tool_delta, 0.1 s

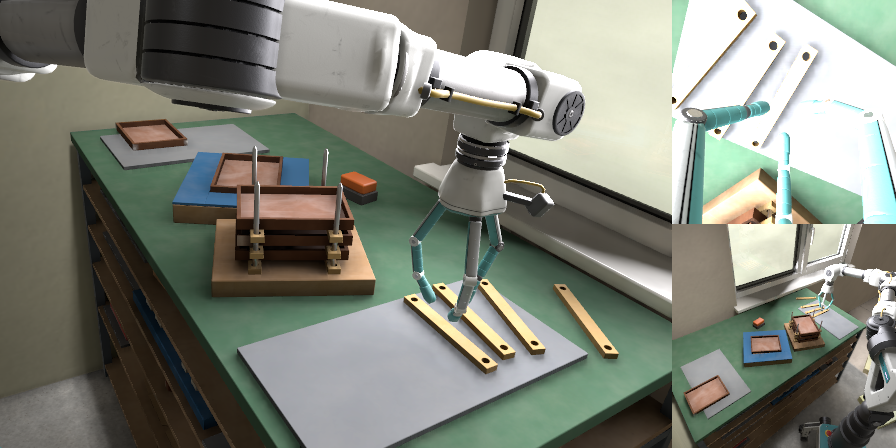R 191 424 650, 0 100 0, -87 0 -49, 40, tips 0 -26 200, 22 13 200, -23 13 200. Base. Camera 1290, 4 44 90, 100 -8 0

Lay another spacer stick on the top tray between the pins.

R498498520t500500500i501500501m500500500 B500500500
